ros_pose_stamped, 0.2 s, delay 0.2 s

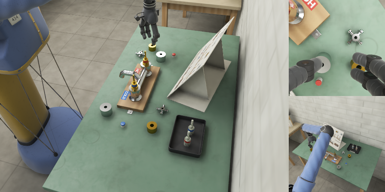R 754 162 136, 0 0 -100, -63 77 0, 51, tips 0 -37 176, 15 36 178, -15 36 178. Base. Camera 977 -977 894, -16 67 -72, 98 20 -3
pose: {position: {x: 0.7543, y: 0.1621, z: 0.1357}, orientation: {x: 0.337, y: -0.942, z: 0.001, w: 0.000}}
gripper: {position: 0.0506}
thumb: {thumb_x: 0.0000, thumb_y: -0.0371, thumb_z: 0.1764}
index: {index_x: 0.0152, index_y: 0.0362, index_z: 0.1782}
middle: {middle_x: -0.0152, middle_y: 0.0358, middle_z: 0.1780}
base: {forward: 0.0000, left: 0.0000, turn_left: 0.000}

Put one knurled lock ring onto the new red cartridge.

pose: {position: {x: 0.7505, y: 0.2317, z: 0.0805}, orientation: {x: 0.337, y: -0.941, z: -0.001, w: -0.003}}
gripper: {position: 0.0508}
thumb: {thumb_x: 0.0000, thumb_y: -0.0374, thumb_z: 0.1762}
index: {index_x: 0.0152, index_y: 0.0363, index_z: 0.1782}
base: {forward: 0.0000, left: 0.0000, turn_left: 0.001}
